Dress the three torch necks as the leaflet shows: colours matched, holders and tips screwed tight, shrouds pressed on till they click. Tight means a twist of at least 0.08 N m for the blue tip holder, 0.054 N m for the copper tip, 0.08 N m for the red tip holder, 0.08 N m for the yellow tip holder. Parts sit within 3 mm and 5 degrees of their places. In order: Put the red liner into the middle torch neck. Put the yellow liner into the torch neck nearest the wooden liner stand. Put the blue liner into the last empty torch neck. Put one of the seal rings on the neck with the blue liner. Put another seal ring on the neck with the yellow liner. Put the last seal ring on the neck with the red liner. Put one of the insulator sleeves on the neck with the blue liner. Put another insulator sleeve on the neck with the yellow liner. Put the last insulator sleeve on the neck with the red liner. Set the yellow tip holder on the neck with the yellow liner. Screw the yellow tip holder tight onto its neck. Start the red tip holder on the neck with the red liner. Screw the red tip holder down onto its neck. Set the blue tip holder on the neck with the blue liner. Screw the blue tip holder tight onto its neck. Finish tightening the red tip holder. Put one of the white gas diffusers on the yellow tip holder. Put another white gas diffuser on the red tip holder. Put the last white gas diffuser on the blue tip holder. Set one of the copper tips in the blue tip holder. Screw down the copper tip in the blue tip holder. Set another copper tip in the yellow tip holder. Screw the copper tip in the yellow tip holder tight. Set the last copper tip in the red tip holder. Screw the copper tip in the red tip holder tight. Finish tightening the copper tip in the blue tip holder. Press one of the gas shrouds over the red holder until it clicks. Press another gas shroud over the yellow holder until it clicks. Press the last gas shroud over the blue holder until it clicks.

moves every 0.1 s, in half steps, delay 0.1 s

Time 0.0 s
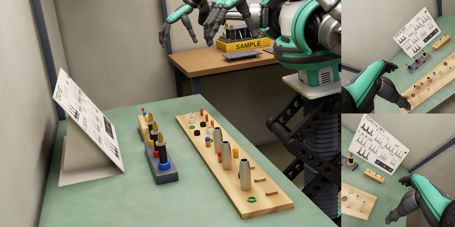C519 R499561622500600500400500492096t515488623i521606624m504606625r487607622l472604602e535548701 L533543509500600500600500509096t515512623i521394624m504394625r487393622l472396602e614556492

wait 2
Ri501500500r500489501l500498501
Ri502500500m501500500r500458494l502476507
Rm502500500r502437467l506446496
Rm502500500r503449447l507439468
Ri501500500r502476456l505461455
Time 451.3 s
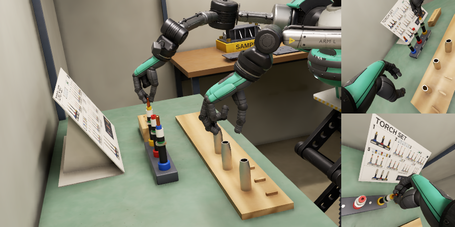C519 R471590549499600500410500544000t514540624i524556625m506547623r490541557l479540552e540541610 L520586462500600500595500470034t515478624i524429625m506429625r490460566l479461559e623546431

R496498499500584500500t504512496i499495498m500498499r500501499l500501500
R498500499500560500500t502505499i499498500m500499500r500501500
R498500499501532498500t501500500i500501500m500501500r500500501l500499500
R498500499501510498500t500499500i500501500m500502500r500499500l500499500
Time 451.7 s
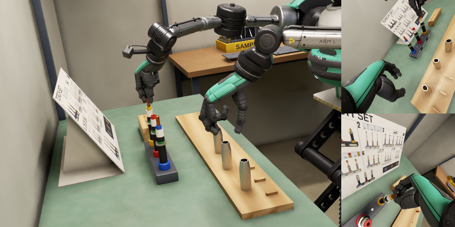C519 R470590548499600500448500586000t513540624i524556625m506546623r490542556l478541551e543544589 L520586462500600500595500470034t515478624i524429625m506429625r490460566l479461559e623546431

R500500500501494498500t501498500i500502500m500503500
R499500502501466498500t500498500i500503500
R499500502501438498500t500497500i500505500m500506501
R499498504498418499500i500503500m500507501
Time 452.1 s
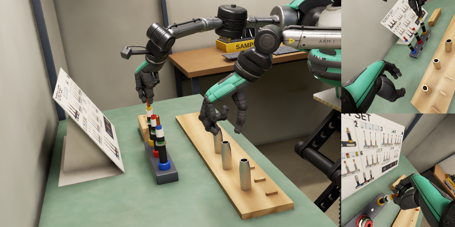C519 R470590548500600501444499583001t514537624i524558625m505547622r490542556l478540551e542544590 L520586462500600500595500470034t515478624i524429625m506429625r490460566l479461559e623546431

R499498504498404499500i500501500
R502498501499396497500i500497500m500506502e497496614
R504500501501394498500
R504498501499394497500m500499500e508508591
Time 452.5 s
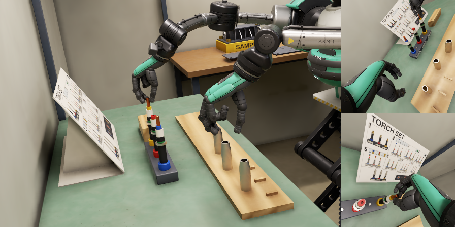C519 R470590549499600501405499531008t514535624i524561625m505554624r490542556l478540551e539542614 L520586462500600500595500470034t515478624i524429625m506429625r490460566l479461559e623546431

R501500503499394497500t500499500m500502500r500499502l501500502
R499498502498394499500t501499500i500501500m501503500l501498503
R499500502498396499500m501504501
R499498504498398499500r500500502l500500502
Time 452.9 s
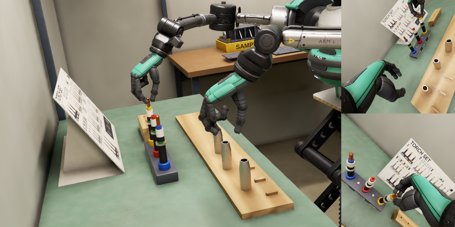C519 R471590549500600501410500457008t514534624i524558625m506556624r490541558l478539553e541545629 L520586462500600500595500470034t515478624i524429625m506429625r490460566l479461559e623546431

R497498501496398499500r500500502l501500501
R498498499496400499500t500504500i500498500m500498500r500500507l500501506
R498500499496408499500t500505500i500496500m500496500
R498500499498418499500t500505500m500496500r500500505
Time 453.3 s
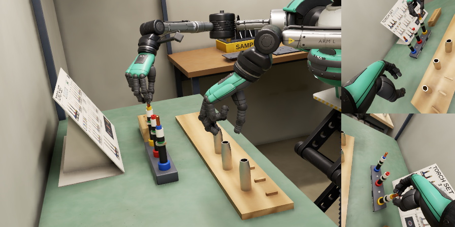C519 R470590549500600501461501408009t515535624i524559625m506558625r490540561l479539556e540553626 L520586462500600500595500470034t515478624i524429625m506429625r490460566l479461559e623546431

R500500500498434499500t500505500i499500500m500496500
R503500499500464500500t501500500i499501500m500495500
Rt501504498i499498499m500499499l501500499
Rt501510496i499494498m500498498r500500498l501500498
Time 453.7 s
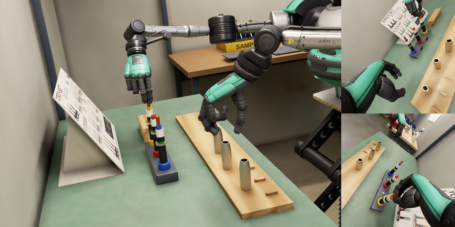C519 R470590549500600500505500400003t515538625i523558625m506554625r490540566l478539560e538554611 L520586462500600500595500470034t515478624i524429625m506429625r490460566l479461559e623546431

R501500503500500500500t501515495i499492498m499496497r500500497l501500497
Rt501512496i499494498
Rt501508497i499496498m500496498r500500497l501500497
R500498500500512500500i499495498r500500497
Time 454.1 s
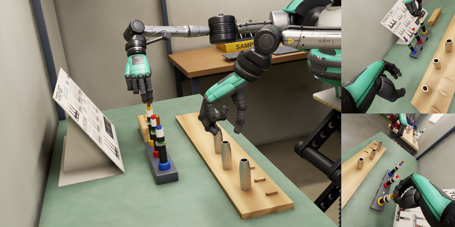C519 R470590550500600500506500400000t515540624i524557625m506553624r490540563l479539557e538553611 L520586462500600500595500470034t515478624i524429625m506429625r490460566l479461559e623546431

R500498500500540500500t501508497m500498499l500500498e500500562
R502498501500564500500r500500497l500500498
R504498501500578500500t501510497l500500498
R503498499500590500500t502510497i499494498r500501497l500501498
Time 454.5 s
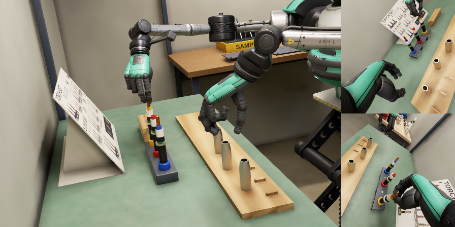C519 R470590550500600500481500402000t515540624i524557625m506552624r490540560l479540555e539554621 L520586462500600500595500470034t515478624i524429625m506429625r490460566l479461559e623546431

R503498497500598500500t502512496i498492498m500497499l500501498e513464545
R503498497500600500500
R501498496498602499500r499501498l500501499
R499500497500604500500i498492497l500501499e499460468
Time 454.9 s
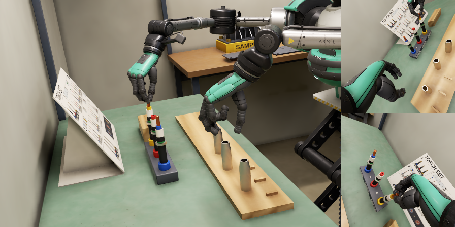C519 R471590549500600501424501435000t514541624i524556625m506552624r491541558l479541552e541548631 L520586462500600500595500470034t515478624i524429625m506429625r490460566l479461559e623546431

R499500497500606500500
R499500497502606501500t503513496r500502499
R499500497502608501500
R499500497503608499500e497494390
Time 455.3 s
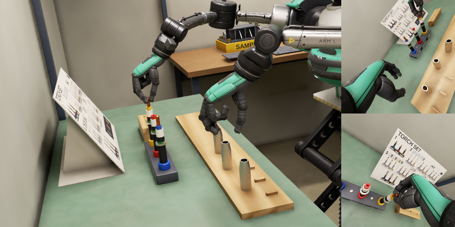C519 R471590549500600499400500504000t514540624i523556625m506552624r490542556l478542551e540541621 L520586462500600500595500470034t515478624i524429625m506429625r490460566l479461559e623546431

R498500499501604498500
R498498499501594498500
R496498499503586499500t503513495
R498500499503562499500t501506498i500497499m500499500
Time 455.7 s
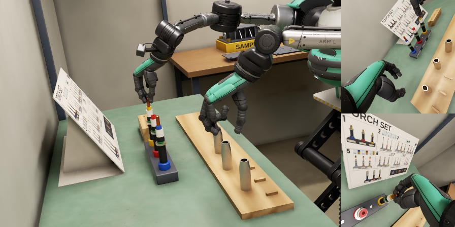C519 R470590548500600499428500570000t514540624i523555625m506551624r490543556l478542551e540542600 L520586462500600500595500470034t515478624i524429625m506429625r490460566l479461559e623546431

R500500500501534498500t501500500i500501500m500501500
Rt500499500i500502500m500501500
R501500503500496500500t501498500i500502500m500502500
R499500502500470500500t501498500i500502500m500503500
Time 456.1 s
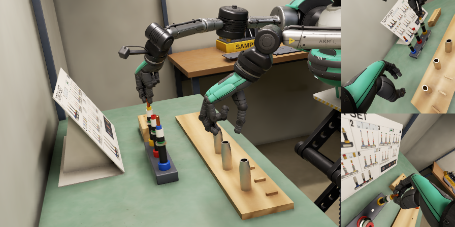C519 R470589548500600500452500588001t514538625i523557625m506552624r490543556l478542551e544545586 L520586462500600500595500470034t515478624i524429625m506429625r490460566l479461559e623546431

R499500502499440497500t501497500i500504500m500505500
R502500501499418497500t501497500i500502500m500505500
R504500501499406497500e489484614
R506500502499398497500r500499502l500499501
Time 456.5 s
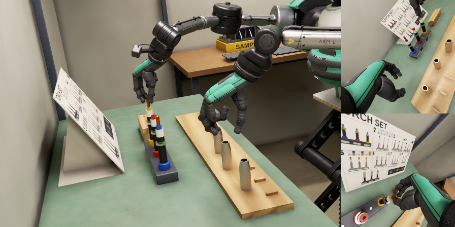C519 R470590548499600500423499564009t514534625i523560625m506557624r490543556l478542551e540543602 L520586462500600500595500470034t515478624i524429625m506429625r490460566l479461559e623546431

R505500504499394497500m500502501r500496503l500499504
R503500503498394499500m501502501r500499505l500499503e507514595
R501500503498394499500r500499503l501499505
R499500502498394499500r500501505l500500503
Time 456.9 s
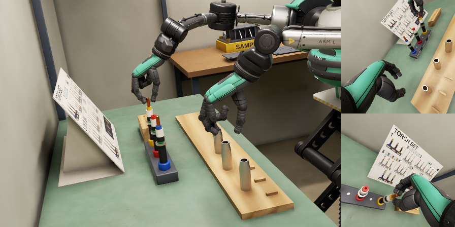C519 R471590549500600500400500495011t515533625i524560625m506559625r490540559l478540554e540543623 L520586462500600500595500470034t515478624i524429625m506429625r490460566l479461559e623546431

R499500502498396499500r500499505l500500503
R497498501498398499500r500499505l500500502
R497498501498400499500r500500502e492530482
R498500499496400499500t500504500i500498500m500498500r500500501l501499502
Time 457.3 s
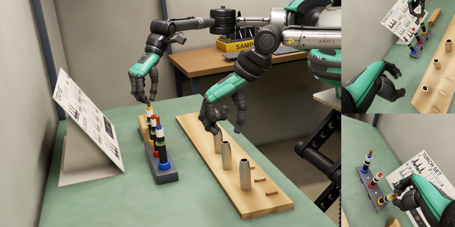C519 R470590549500600501430501429011t515533625i524560625m506560625r490540565l478540558e541550631 L520586462500600500595500470034t515478624i524429625m506429625r490460566l479461559e623546431

R500500500496408499500t500506500i500496500m500496500
R500502500498418499500t500506500i500495500m500495500
R498498499500432500500t500506500i500499500m500495500
R501500498500460500500t500503500i500499500m500499500
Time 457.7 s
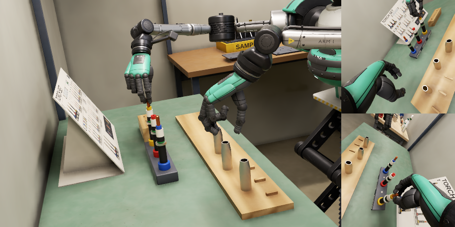C519 R470590550500600500489500401004t515538625i524558626m507557625r490540566l479539560e538554619 L520586462500600500595500470034t515478624i524429625m506429625r490460566l479461559e623546431

Rt501507498i499496499m500499499r500500499l500500499
Rt501513495i499494498m499497498r500500497l500500497
Rt501511496l501500497
Rt501511496i499493498m500494498r500500497
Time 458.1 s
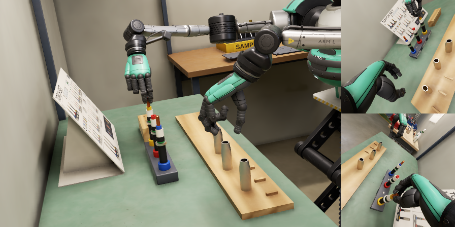C519 R470590550500600500506500400001t515540625i524557626m506556625r490540565l479539558e538553610 L520586462500600500595500470034t515478624i524429625m506429625r490460566l479461559e623546431

Rm500495498r500500497l501501498
Rt501511496l500500498
R501498496r500500497l500500498
Rr500500497l500500498
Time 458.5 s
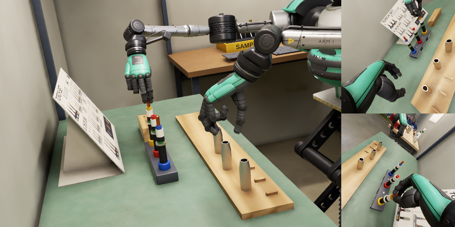C519 R470590550500600500506500400000t515540625i524555626m506554625r490540561l479539555e538553610 L520586462500600500595500470034t515478624i524429625m506429625r490460566l479461559e623546431

Rt501513496i498494498m500495498l500501498
Rt502515495i498493498r500501498l500501498
Rt502516494i498493497r500501498l500501498
R501498498500522500500m500495497
R501498498500552500500r499501499l500501499e504502581
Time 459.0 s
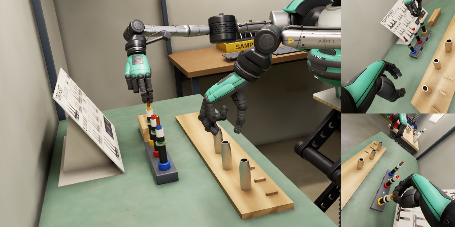C519 R470590549500600500506500400000t515540625i524555626m506553625r491541558l479540552e538553610 L520586462500600500595500470034t515478624i524429625m506429625r490460566l479461559e623546431

R503498499500572500500l500501499
R503498499500584500500
R503498497500594500500r500502499
R503498497497600501500
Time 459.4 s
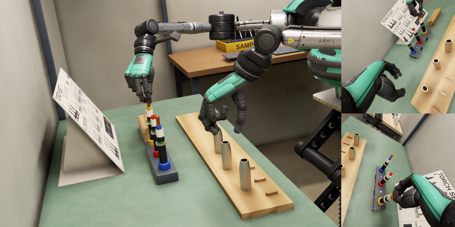C519 R470590549500600501460501408000t515540625i524555625m506554624r490541557l478542551e539552626 L520586462500600500595500470034t515478624i524429625m506429625r490460566l479461559e623546431

R501498496497600501500e510458514
R502498494500602500500
R500498494502604501500
R500498494502606501500
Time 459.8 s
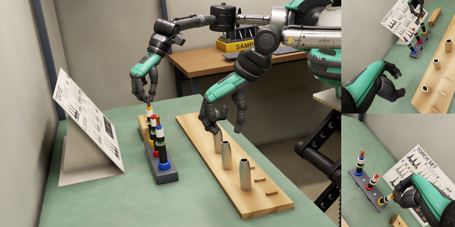C519 R471590549500600500410500457000t515540624i524555625m506554624r490543556l478542551e541545630 L520586462500600500595500470034t515478624i524429625m506429625r490460566l479461559e623546431

R500498496502606501500e493476416
R498498495502606501500
R498498495502606501500
R498498495500600500500
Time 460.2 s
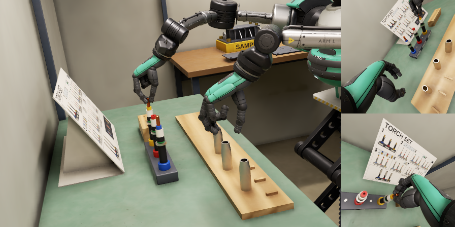C519 R471590548500600500405500531000t515540624i524555625m506554624r490543556l478542551e540540614 L520586462500600500595500470034t515478624i524429625m506429625r490460566l479461559e623546431

R498498495500590500500
R497498497502578501500t502515495
R499498497502552501500t501509497i499496499m500498499r500499502l500499501
R499498497500524500500t501499499i500502500m500503500r500498506l501499503
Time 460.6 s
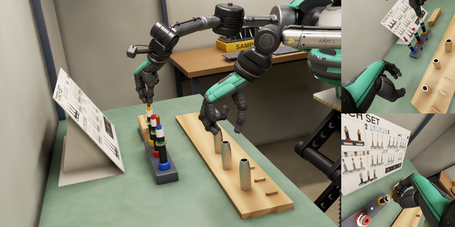C519 R470590548499600500443500582000t514540624i524555625m506554624r490543556l478542551e542544591 L520586462500600500595500470034t515478624i524429625m506429625r490460566l479461559e623546431

R500498500501504498500t501493500i500505500m500506501r500499506l501498508
R498498499500488500500t501492500r500499504l500499505
R499498502500458500500i499504500m500505501r500500502
R501500503500430500500i500502500r500500502l500500502
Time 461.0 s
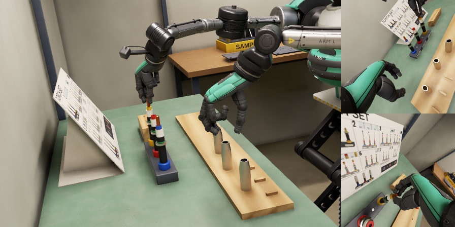C519 R470589548499600500449500586009t515536624i524559625m506560625r490541562l479540557e543545587 L520586462500600500595500470034t515478624i524429625m506429625r490460566l479461559e623546431

R502500505500412500500t500499500i500501500r500500502e482480615
R503500503499402497500i500499500m500499500r500500502
R503500503499398497500t500501500r500500502
R501498503498396499500l501499501e506506603
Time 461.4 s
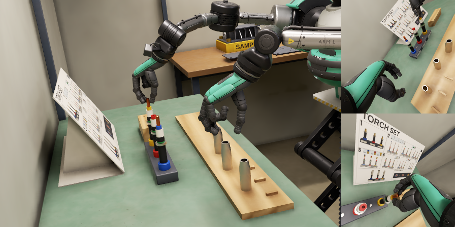C519 R470590548500600500410500543014t515533624i524561625m506562626r490541564l478540559e539542610 L520586462500600500595500470034t515478624i524429625m506429625r490460566l479461559e623546431

R501500503498394499500r500499501
R501498503498394499500
R499500504498396499500
R497500503498398499500e502532524
